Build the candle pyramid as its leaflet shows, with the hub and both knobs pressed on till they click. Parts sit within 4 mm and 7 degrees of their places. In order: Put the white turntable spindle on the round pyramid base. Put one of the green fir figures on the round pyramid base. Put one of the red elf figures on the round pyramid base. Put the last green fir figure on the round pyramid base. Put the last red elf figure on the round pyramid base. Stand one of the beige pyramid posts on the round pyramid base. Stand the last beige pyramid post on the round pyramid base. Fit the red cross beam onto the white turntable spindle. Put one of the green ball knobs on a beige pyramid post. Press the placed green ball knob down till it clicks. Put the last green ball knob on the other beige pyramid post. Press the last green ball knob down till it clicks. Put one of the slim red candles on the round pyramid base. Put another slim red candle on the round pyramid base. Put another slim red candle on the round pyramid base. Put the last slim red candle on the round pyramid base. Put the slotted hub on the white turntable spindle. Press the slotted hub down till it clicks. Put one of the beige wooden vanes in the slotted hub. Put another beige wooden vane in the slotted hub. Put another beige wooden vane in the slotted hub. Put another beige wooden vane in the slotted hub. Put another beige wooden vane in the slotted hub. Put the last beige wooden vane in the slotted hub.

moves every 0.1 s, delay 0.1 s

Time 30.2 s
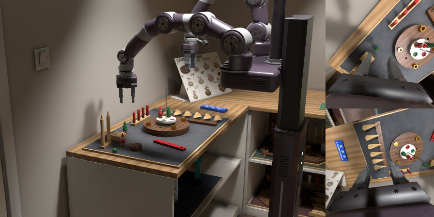C516 R537602805500600500455500411056e579493781 L458633753499599516598498519046e508534714

L495504502
L499500501501499501500
hold
hold
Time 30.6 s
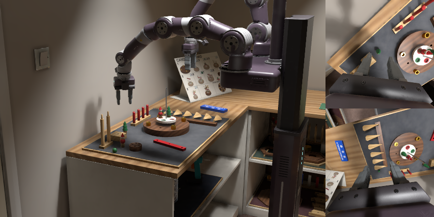C516 R537602805500600500455500411056e579493781 L456635754497598517597499524046e507539714

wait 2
R501501500 L501501499
R501507500e497507502 L501507499e500510500
R501516499e496514502 L501516499e500518500
R501520499e496518503 L501520500e500522500
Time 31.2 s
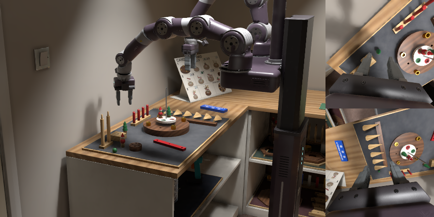C516 R537603805500600500455500411056e578494782 L456636754497598517597499524046e507540714

R501517499e498517501 L501517500e500519500
R501514499e500516500 L501513499e500516500
R501514499e500517500 L501514499e500517500
R501515499e499517501 L501515499e500518500
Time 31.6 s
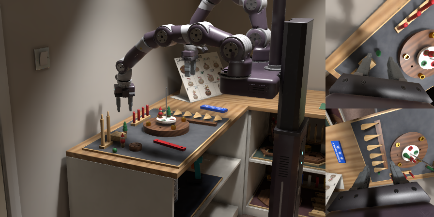C516 R537611805500600500455500411056e577501782 L456644754497598517597499524046e507548714

R501515500e499516501 L501515499e500517500
R501514500e499516501 L501514500e500516500
R501513499e500515500 L501513500e500516500
R501509499e501513499 L501508499e500512500
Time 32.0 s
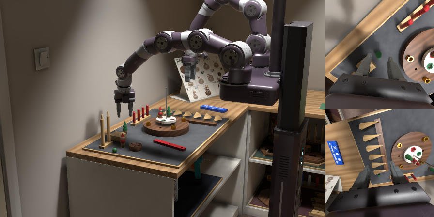C516 R537618805500600500455500411056e577508782 L456651754497598517597499524046e507555714

Re502508499 Le500506499
hold
hold
hold
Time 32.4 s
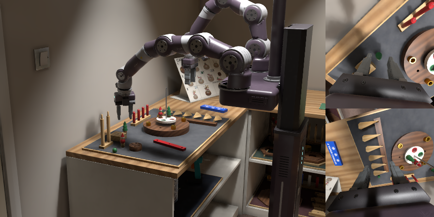C516 R538620805500600500455500411056e578511782 L456653754497598517597499524046e507558714

hold
L501506499
L501513498
L501520498
